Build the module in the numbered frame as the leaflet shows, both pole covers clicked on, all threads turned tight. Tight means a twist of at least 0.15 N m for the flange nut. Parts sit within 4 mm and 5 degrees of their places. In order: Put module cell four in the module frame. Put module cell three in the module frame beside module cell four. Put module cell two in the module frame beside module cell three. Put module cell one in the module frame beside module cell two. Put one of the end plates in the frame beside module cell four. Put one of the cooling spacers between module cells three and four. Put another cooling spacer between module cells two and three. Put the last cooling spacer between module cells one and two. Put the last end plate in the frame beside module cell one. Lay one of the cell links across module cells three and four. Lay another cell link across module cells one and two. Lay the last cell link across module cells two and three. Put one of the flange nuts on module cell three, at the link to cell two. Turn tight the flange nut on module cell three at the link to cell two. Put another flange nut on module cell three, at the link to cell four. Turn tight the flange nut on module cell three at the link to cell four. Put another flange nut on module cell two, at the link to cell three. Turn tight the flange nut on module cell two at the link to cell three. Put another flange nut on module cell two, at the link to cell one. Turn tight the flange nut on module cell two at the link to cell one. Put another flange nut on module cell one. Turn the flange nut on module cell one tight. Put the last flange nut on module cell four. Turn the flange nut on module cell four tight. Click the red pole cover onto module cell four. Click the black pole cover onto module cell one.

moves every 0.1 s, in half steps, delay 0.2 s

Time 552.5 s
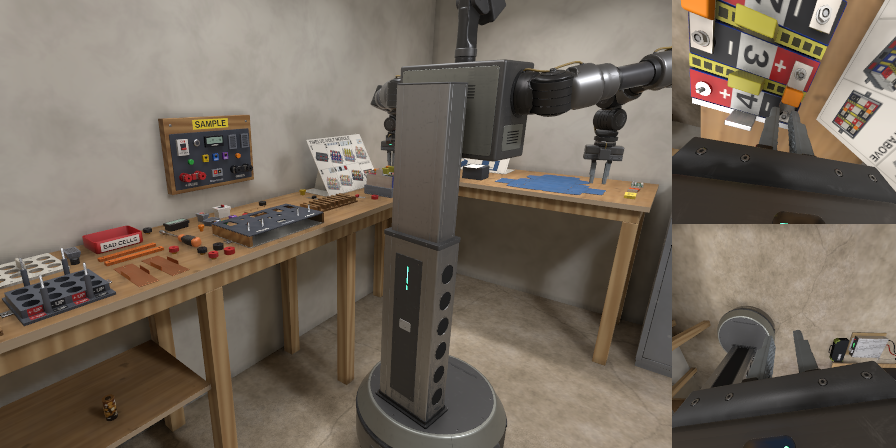C518 R730579601500600500590500456027e736485545 L573593783501600500409501540014e554507728

hold
L500500500500494500500
L500500500
L500500500500524500500
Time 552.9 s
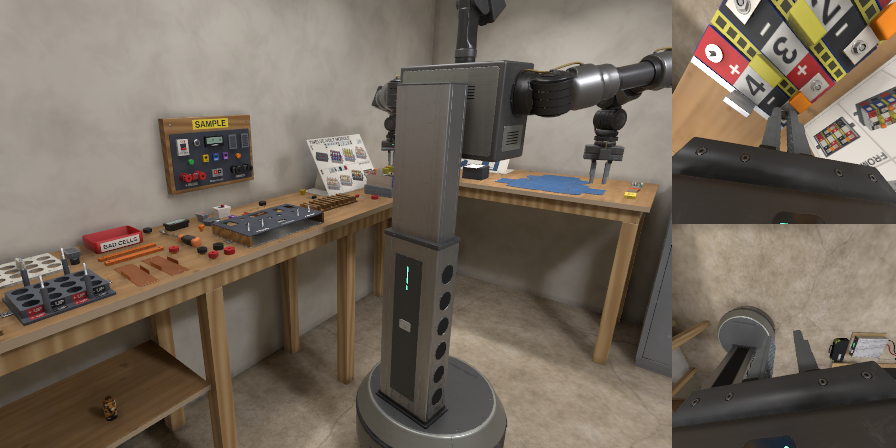C518 R730579601500600500590500456027e736485545 L573593783500600500401500517009e555508728

L500500500500570500500
L500500500500608500500
L500500500501624498500
L500500500500626500500
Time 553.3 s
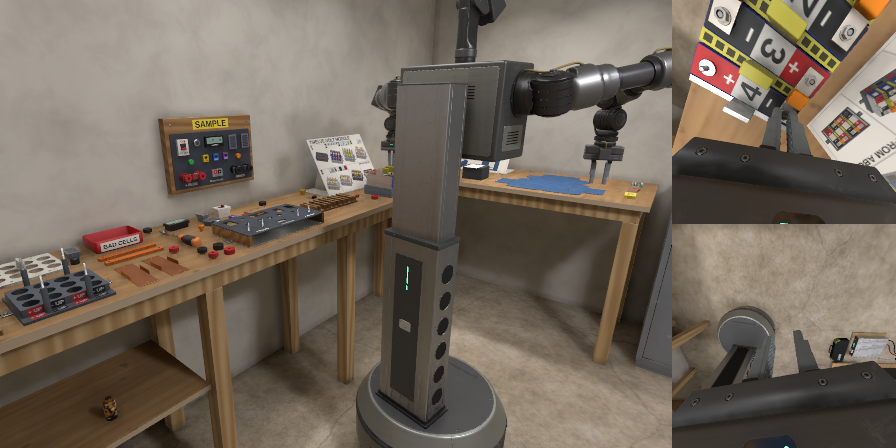C518 R730579600500600500590500456027e736485545 L573593783500600500414500552009e554507728

L500500500500626500500e499480502
L500500500500626500500
L500500500501626498500
L500500500500628500500e501496498
